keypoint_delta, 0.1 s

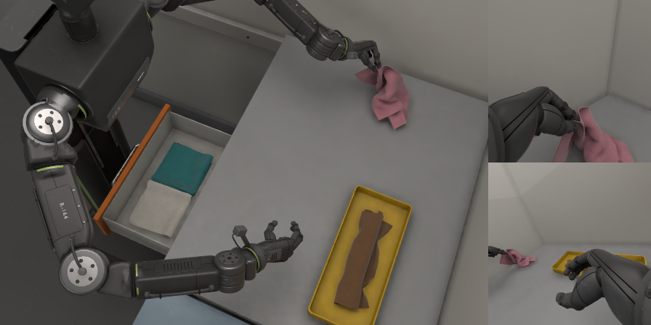R 86 1152 440, 16 53 83, 98 0 -20, 30, tips 13 18 105, 20 60 105, 6 61 105, -8 34 56, -18 33 50. L 369 1171 928, 57 76 -32, -64 15 -75, 0, tips 12 -32 106, 20 -41 105, 5 -41 107, -8 -36 47, -18 -35 43. Base. Camera 2172, -1 88 47, 100 1 0

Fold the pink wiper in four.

R500500500495500501504500499t500500500r500500500l501500499 L496459491476509492486509495t501485495i498505498m499507496r500500500l500500500 B500500500
